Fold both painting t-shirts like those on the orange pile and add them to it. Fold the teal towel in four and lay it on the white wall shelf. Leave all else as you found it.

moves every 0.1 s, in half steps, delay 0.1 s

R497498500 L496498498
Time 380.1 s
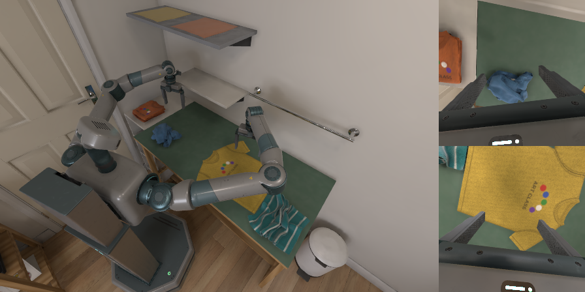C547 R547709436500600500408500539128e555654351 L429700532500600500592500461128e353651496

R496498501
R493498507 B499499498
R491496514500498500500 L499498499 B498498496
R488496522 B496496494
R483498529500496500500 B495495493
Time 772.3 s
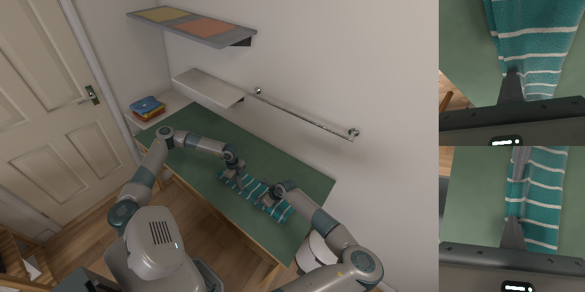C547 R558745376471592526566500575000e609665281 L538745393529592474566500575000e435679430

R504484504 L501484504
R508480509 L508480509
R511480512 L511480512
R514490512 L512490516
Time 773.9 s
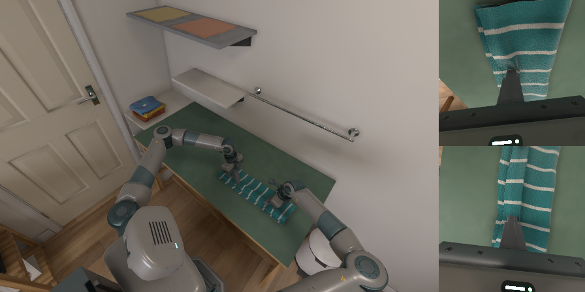C547 R571744373475594522566500575000e610664277 L533744406524594478566500575000e432678430

R527500473495500494500e504494486 L469500523505500506500
R527498473 L469500523
R526498472496500496500 L469498523504500504500
R526500472495500494500 L470500524505500506500
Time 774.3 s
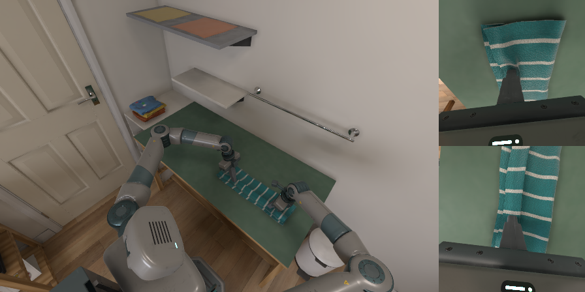C547 R576744368478596520566500575000e611663273 L528745410522596480566500575000e428677431

R526500472495500494500 L470498524505500506500
R527500473495500494500 L470500524505500506500
R526500472495500494500 L469500525505500506500
R524500473495500494500 L469500525505500506500
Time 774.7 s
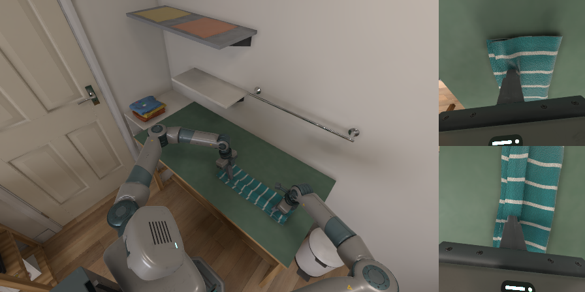C547 R580745364481597517566500575000e612662270 L523745414519597483566500575000e425676431

R526500472495500494500 L469498525507500505500
R527500473 L469498525506500503500e482490500
R527500473496500496500 L468500524504500504500
R527500473495500494500 L469500523505500506500
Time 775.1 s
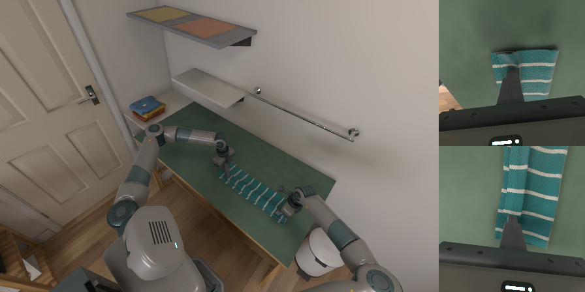C547 R585745359484598514566500575000e613661267 L518745419516598486566500575000e422674431

R527500473495500494500 L469500523505498506500
R527500473495500494500 L469500525505500506500
R525496474495502494513 L470496524505500506513
R522478486495500491500 L480478523505500506500
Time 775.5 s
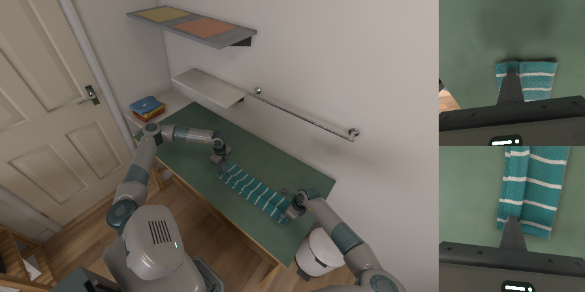C547 R589745355487598511566500575000e613661264 L513745423513598489566500575002e419674431

R519458497495500491517 L490456522507500507513
R515442508492500491500e485460525 L500440521508500509500
R512438511493500493500 L503438519508500509500e529464496
R508454506495500494500 L502456511e523470495
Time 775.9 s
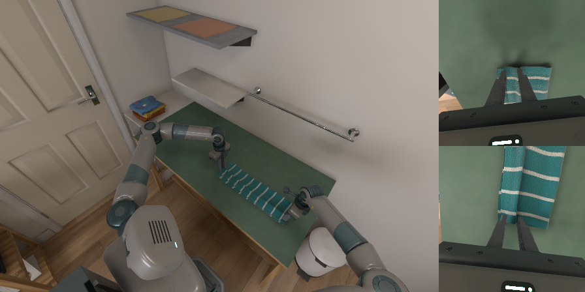C547 R593738354491599508566500575026e611655267 L511738427509599492566500575026e421669431

L500476506e514484498
L499492501501500501500
hold
hold
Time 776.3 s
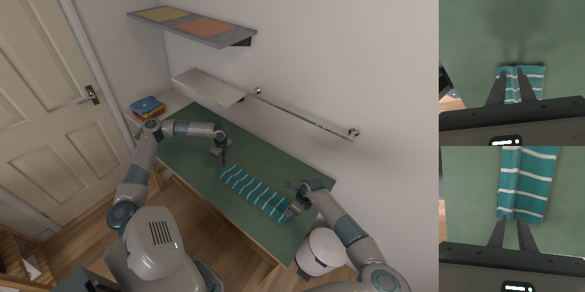C547 R594734355494600506566500575026e611653267 L512734428506600494566500575026e422667430

B501500500
B508500500
B520501501
B531501501
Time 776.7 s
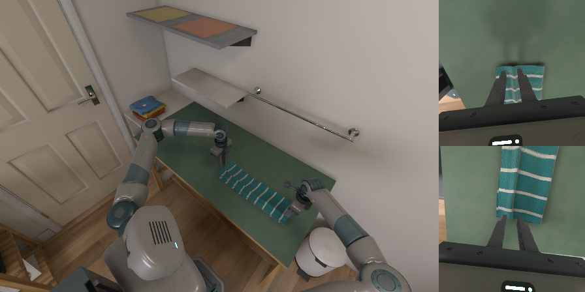C547 R595733356494600506566499575026e613653270 L512733429507600495566500575026e424667433

B534500501
B529500500
B517500500
hold
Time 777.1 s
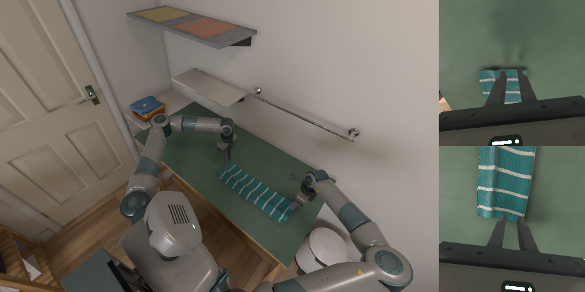C547 R604735368493600506566500575026e621653280 L522735441506600494566501575026e432667442

hold
hold
hold
hold
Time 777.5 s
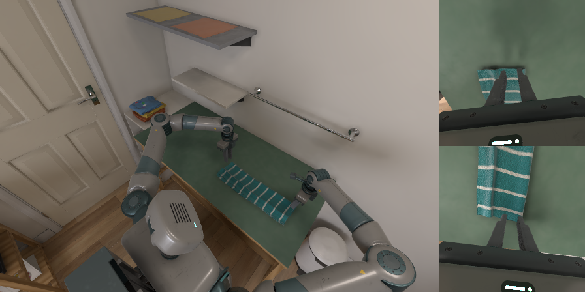C547 R603733366494600506566499575026e620653279 L521734440507600495566500575026e431667442

hold
hold
hold
hold
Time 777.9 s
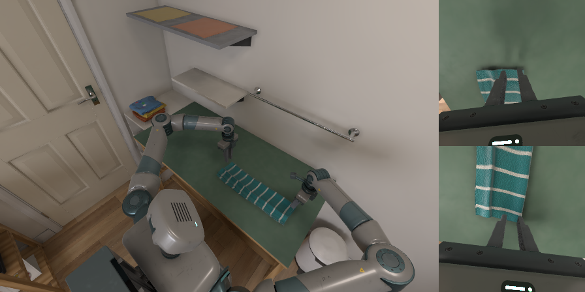C547 R604734367493600506566500575026e621653279 L521734440506600494566500575026e431667442

hold
R501496475510496505500 L522496477501514501503
R501492450521492508500 L545492454504528502505
R504490429529488511500 L563490435506538503500
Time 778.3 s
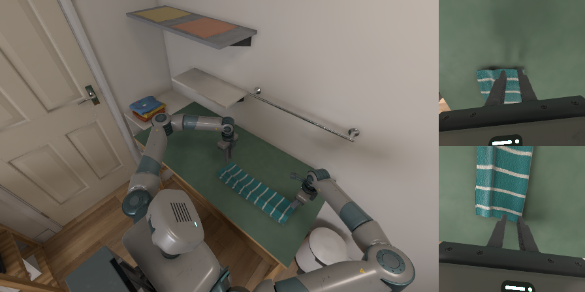C547 R603734365492599508565499576026e622654273 L523734439506600494569500572031e435666442

R507488424532488514500 L567488428506540503500
R505488425532488514500 L567490431506540503500
R502488428530488516500 L566490433504540502505
R502488428529488514500 L566490435504540502500e589488479
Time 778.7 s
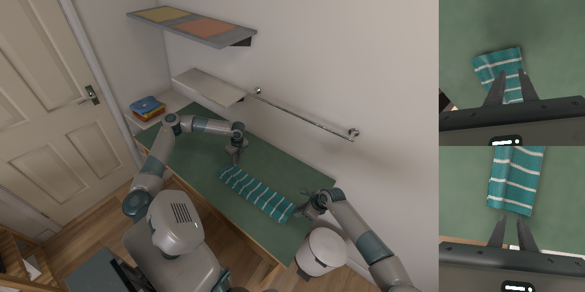C547 R605732353484595526560489579026e625662247 L535732427503600497584499554036e450665440

R502486428529488514500 L564490434504540502500
R501486426530488513500 L566490435506540503500
R501486426532488514500 L566490433506540503505
R502492431532488514500 L566492433504542502500
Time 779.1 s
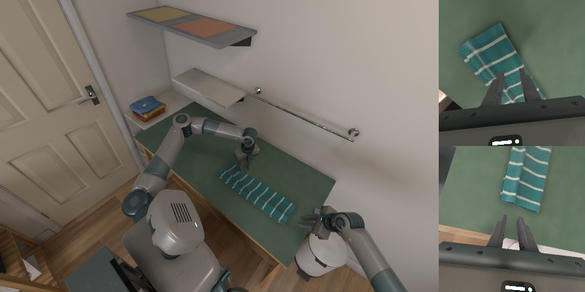C547 R605730340474587541555478580026e621670224 L546731416500600499595500532041e465663435

R502496436530488513500 L566496430501542501500
R499500439529486514500 L566500430501542501500
R499500442529486514500 L566502430501542501505
R500502441529486514500 L565502428503542503500
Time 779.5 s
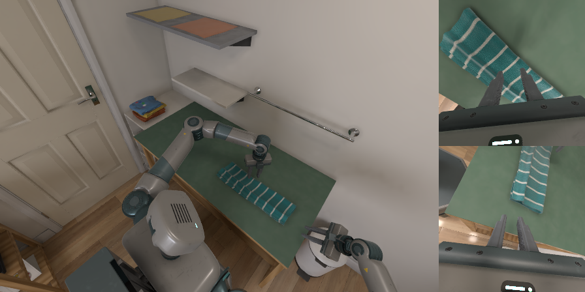C547 R606730329463576554551468580026e614677207 L558731404499600501600501507046e480663428

R502502439530488513500 L565502428501542504500
R500500438530488513500 L565502428501542504500e585502442
R500500438532488514500 L566502430501542501505e582500439
R499498439532488514500 L564502431501544501500
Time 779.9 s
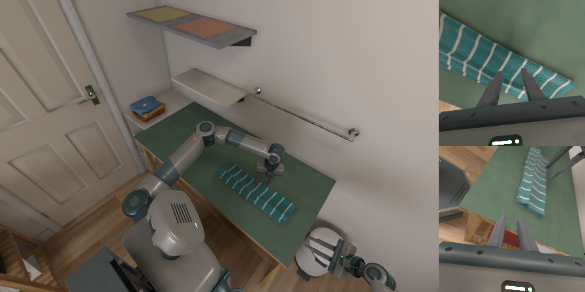C547 R606730318453561563549458577026e607681195 L570731391496600502598504482051e494663419

R499500442530488513500 L566502430501542501500
R501498459521492508500 L566510427501540501500
R500498479 L568520423500536503500
L568528420500536503500
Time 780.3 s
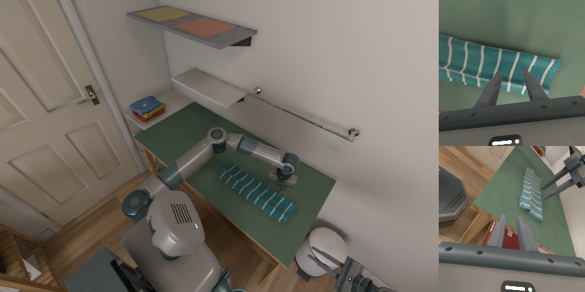C547 R607731309445547569548449572026e603682189 L582732379495600504591506458051e508664407

L571530420500534503500
L571530420501534501500
L566528424501532501500
L545518446500524500500
